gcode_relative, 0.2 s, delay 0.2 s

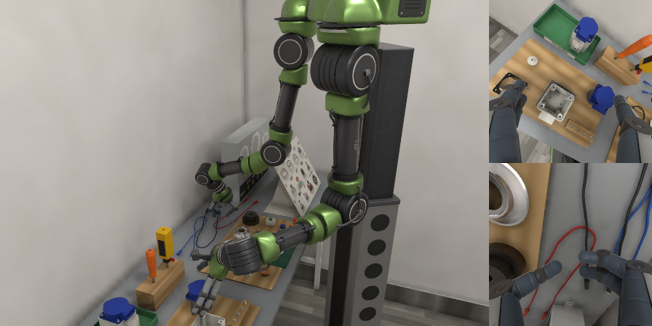R 334 -422 42, 0 -12 -99, 99 -16 2, 22, tips 0 -20 130, 12 19 131, -12 19 131. L 454 242 211, 51 -20 -84, -8 -98 19, 126, tips 0 75 145, 12 -74 147, -12 -74 147. Base. Camera 444 1091 921, -13 -92 -38, -99 14 -2

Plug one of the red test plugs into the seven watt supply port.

T1 G91 G1 X0.4 Y1.3 Z-8.6 A0.0 B0.0 C0.0 S13.9
T1 M100 (thumb) 0.0 4.7 -0.1
T1 M100 (index) 0.0 -4.8 -0.1
T1 M100 (middle) 0.0 -4.8 -0.1
